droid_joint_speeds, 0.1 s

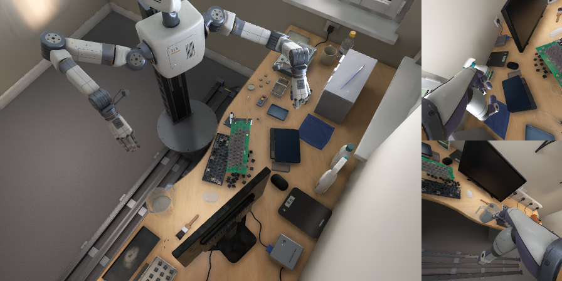R joints 47 128 -48 133 105 -41 12, 349 -428 325, 0 0 -100, 100 8 0, 96, tips 15 -12 123, 21 106 124, 4 106 125, -13 107 122, -28 104 102. L joints 63 45 -33 91 65 -88 4, 628 285 323, 0 0 -100, -91 42 0, 7, tips 17 -31 106, 18 -63 108, 6 -43 74, -10 -40 66, -21 -39 60. Torso joints 679. Base. Camera 1124 -465 1568, -40 23 -89, 56 83 -3

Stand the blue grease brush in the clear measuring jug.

[0.00, -0.03, -0.03, -0.04, 0.01, 0.00, -0.04, 0.00, 0.000, 0.000, 0.000, 0.000, 0.000, 0.000, 0.000, 0.000, 0.000, 0.000, 0.000, 0.000, 0.000, 0.000, 0.000, 0.02, -0.03, -0.02, -0.02, -0.03, -0.01, 0.01, 0.92, 0.000, 0.000, 0.000, 0.000, 0.000, 0.000, 0.000, 0.000, 0.000, 0.000, 0.000, 0.000, 0.000, 0.000, 0.000, 0.000, -0.079, 0.179, -0.21]
